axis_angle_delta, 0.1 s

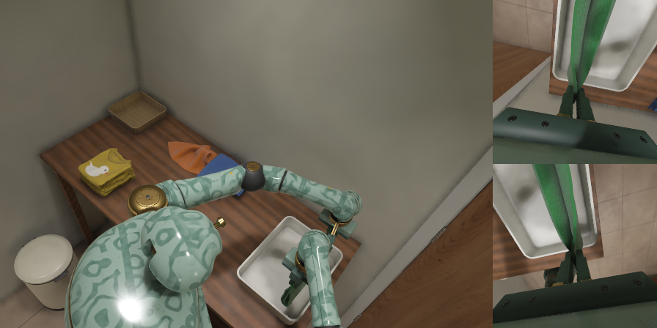R 447 14 197, -6 -3 -100, 51 -86 0, 8. L 639 132 197, 12 7 -99, -51 86 0, 8. Base. Camera 52 -333 1249, 29 60 -75, 94 -33 10

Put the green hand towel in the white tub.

right position: 0.2 -0.2 -2.3; rotation: -0.46 -0.64 0.61 0.6; gripper: 0.6
left position: 0.3 0.0 -2.2; rotation: 0.22 -0.32 0.92 0.4; gripper: 0.7
base: 0.0 0.0 0.0
